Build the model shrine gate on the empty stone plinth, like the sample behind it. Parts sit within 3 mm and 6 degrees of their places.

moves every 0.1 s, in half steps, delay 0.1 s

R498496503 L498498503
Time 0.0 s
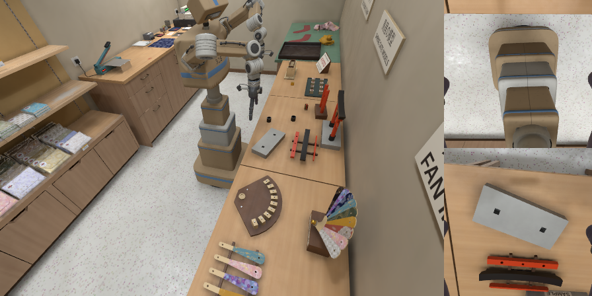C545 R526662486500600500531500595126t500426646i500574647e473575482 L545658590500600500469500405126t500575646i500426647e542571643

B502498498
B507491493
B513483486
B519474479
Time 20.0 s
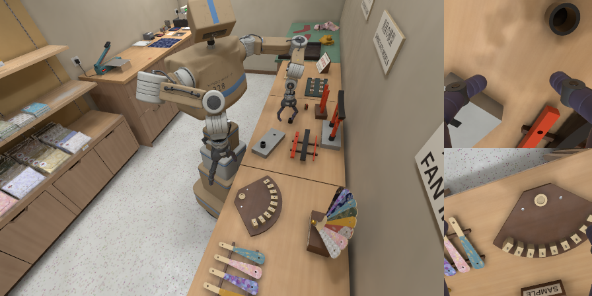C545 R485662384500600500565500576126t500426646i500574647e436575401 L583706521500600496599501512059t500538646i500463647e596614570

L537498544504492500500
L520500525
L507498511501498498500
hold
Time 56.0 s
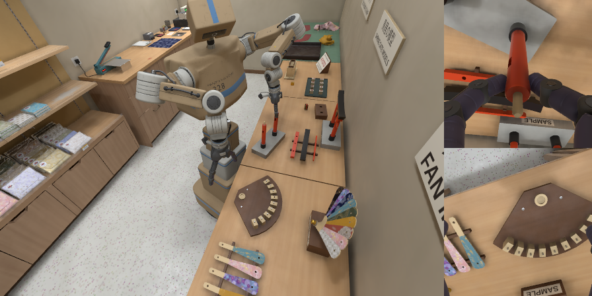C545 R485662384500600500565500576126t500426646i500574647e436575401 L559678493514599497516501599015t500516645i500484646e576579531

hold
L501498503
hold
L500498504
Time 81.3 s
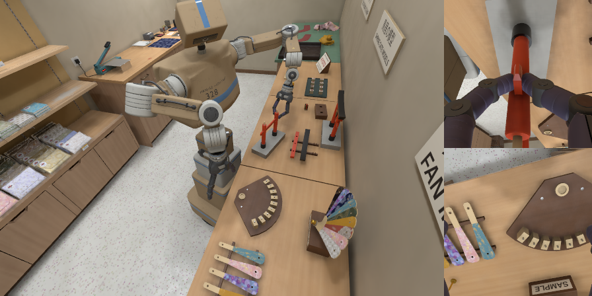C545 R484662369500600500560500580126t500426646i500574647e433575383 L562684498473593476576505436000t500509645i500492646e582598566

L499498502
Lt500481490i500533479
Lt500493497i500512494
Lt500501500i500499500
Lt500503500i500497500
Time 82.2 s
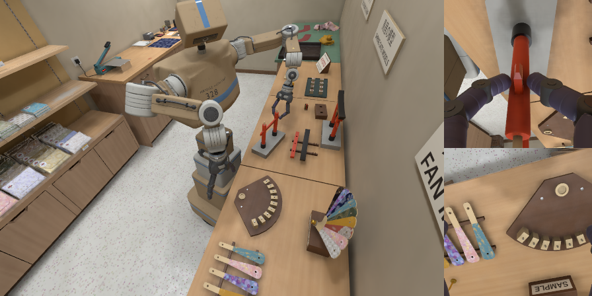C545 R484662369500600500560500580126t500426646i500574647e433575383 L562684498473593475576505436022t500521646i500482646e582599566

Lt500505500i500492500
hold
L501496503
L505484507
L513474517
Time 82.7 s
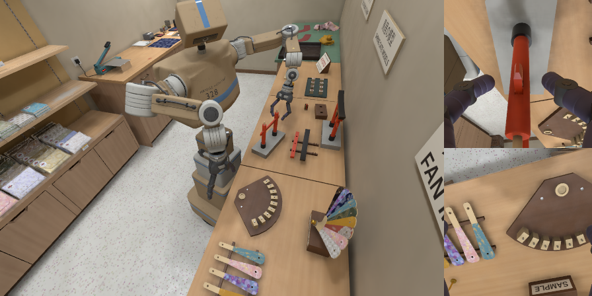C545 R484662369500600500560500580126t500426646i500574647e433575383 L562684498473593475576505436044t500531646i500470646e582599566

L530482536501498498500
L549498556502492497500
L566514577505484496500e489506556
L579524591506476494500e484508560
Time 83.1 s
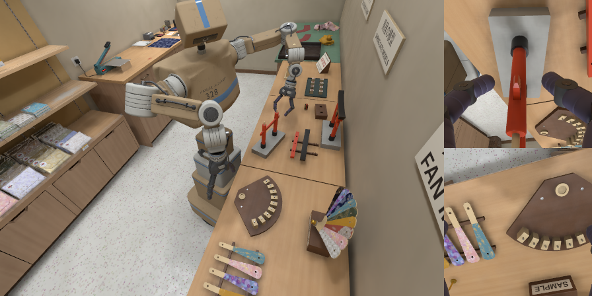C545 R484662369500600500560500580126t500426646i500574647e433575383 L569681504475593475578505438044t500530646i500470646e580597574

L584528594507470492500
L584532594509466492500
L582534593511466493500
L581532592509468492500
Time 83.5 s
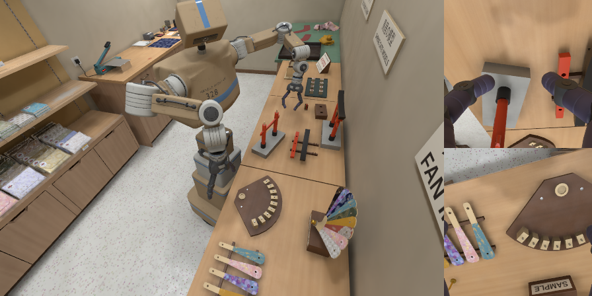C545 R484661369500600500560500580126t500426646i500574647e433575383 L587688524484596475590504456044t500530646i500470646e576600587

L582532593511468493500
L584534594511468493500
L583532592511468493500
L582532591512468495500
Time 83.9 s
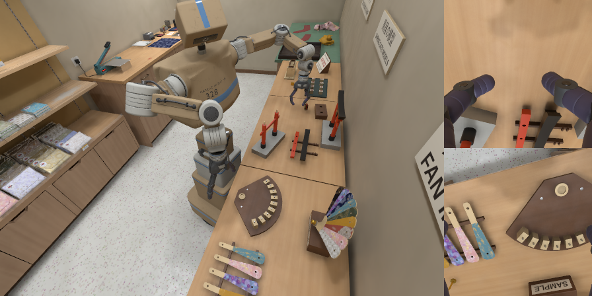C545 R484661369500600500560500580126t500426646i500574647e433575383 L606696544493598479598502479044t500530646i500470646e574604593

L575530582509476496500
L565524567507484495500
L547516547505492496500
L529510530
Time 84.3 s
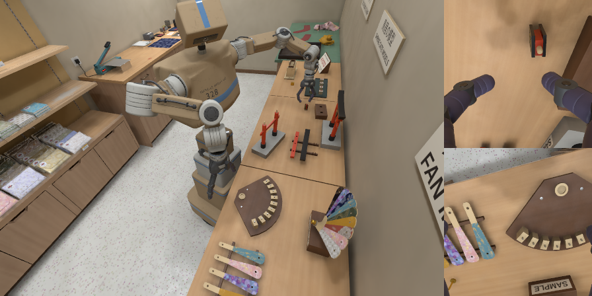C545 R484661369500600500560500580126t500426646i500574647e433575383 L621702561498599484600501496044t500530646i500470646e576608589

L513502514
L501498503501500498500
L497496498
L497496498
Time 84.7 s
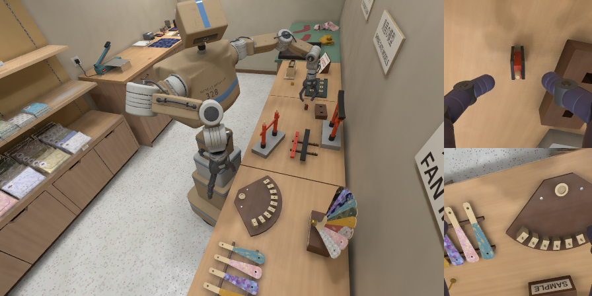C545 R484661369500600500560500580126t500426646i500574647e433575383 L627704567499599486600500498044t500530646i500470646e578609586

L498498499t500496500i500504500
L498512496
L497528494t500496500i500504500
L495538493t500496500i500504500
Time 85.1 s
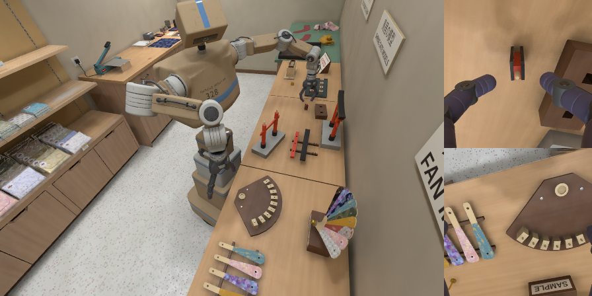C545 R484661369500600500560500580126t500426646i500574647e433575383 L627705567500599486600500498041t500529646i500472646e578610585

L495542493t500496500i500504500
L497534494t500496500i500504500
L499522495t500496500i500504500
L497508498t500496500i500504500
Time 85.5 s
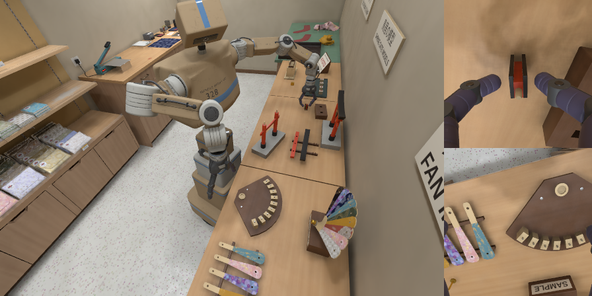C545 R484661369500600500560500580126t500426646i500574647e433575383 L627715565499599486600500498030t500523646i500477646e579616581

L496500500t500496500i500504500
Lt500496500i500504500
Lt500496500i500504500
Lt500496500i500504500
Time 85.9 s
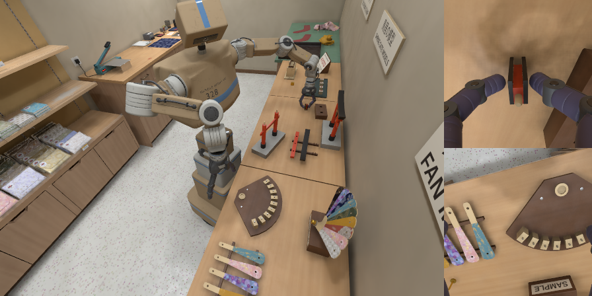C545 R484661369500600500560500580126t500426646i500574647e433575383 L627716565500599486600500498021t500518646i500481646e579617581

Lt500496500i500504500
Lt500496500i500504500
L497492501t500501500i500501500
L496476500t500494497i500510496
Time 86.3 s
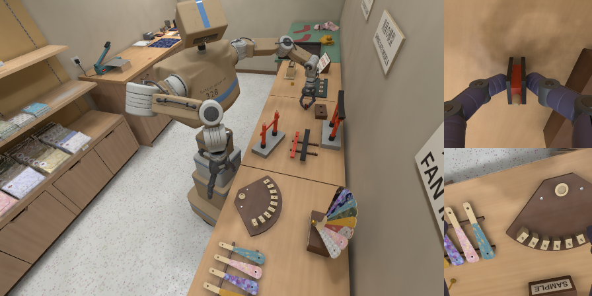C545 R484661369500600500560500580126t500426646i500574647e433575383 L627716565500599486600500498014t500515646i500484647e579617581

L493454496500502500500t500488494i500519491
L480426482500506500500t500483492i500524488
L464408466500512500500
L448404447500520500500
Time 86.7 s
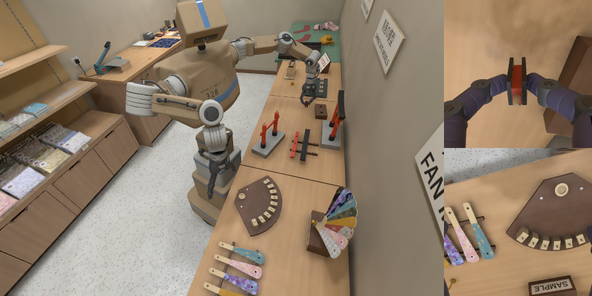C545 R484661369500600500560500580126t500426646i500574647e433575383 L625707563500599486600500497011t500514645i500486645e578611585

L434410430500526500500
L426422423502528501500
L421430417501530503500
L418436414501530503500
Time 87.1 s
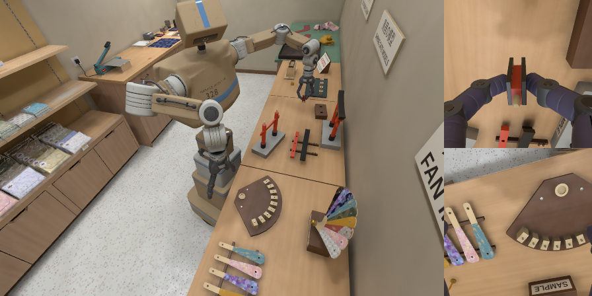C545 R484661369500600500560500580126t500426646i500574647e434575383 L615691552499599486598499482011t500513645i500486645e575602592

L417440411499530502500e510464467
L416442410499530502500e512452451
L415444412501530503500e512448442
L415442412500530504500e510450434
